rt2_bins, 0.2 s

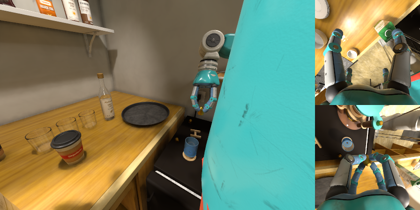R 170 -441 277, -11 36 -93, 61 76 22, 17, tips 0 -13 123, 14 0 123, 0 17 123, -16 0 123. L 479 103 427, 0 0 -100, 0 -100 0, 126, tips 0 73 123, 73 0 123, 0 -73 123, -73 0 123. Base. Head -58 25. Camera 127 -78 444, 48 -77 -42, -85 -53 0

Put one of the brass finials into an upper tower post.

0 128 128 128 128 128 128 251 128 128 128 128 128 128 128 128 128 128 128 128 128 128 128 128 128 128 0 128 128 128 128 128 128 128 128 128 128 128 128 88 128 129 128 128
